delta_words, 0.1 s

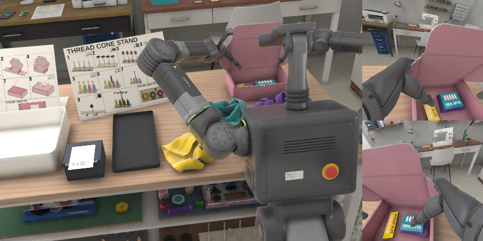R 363 723 1528, -71 69 11, 8 -7 99, 96, tips 15 -12 123, 21 106 124, 4 107 125, -13 107 122, -28 105 102. L 186 722 1513, 69 69 23, 25 7 -96, 96, tips 15 12 123, 21 -105 124, 4 -106 126, -13 -107 122, -28 -104 102. Base. Camera 856, -3 56 83, 100 5 0

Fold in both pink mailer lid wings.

R left 7 down 3 away 2 tipaway 1 cw 7t500500500i500500500m500500500r500500500l500499500 L right 7 down 3 away 3 tipaway 1 ccw 7t500500500i500500500m500500500r500500500l500500500 B500500500
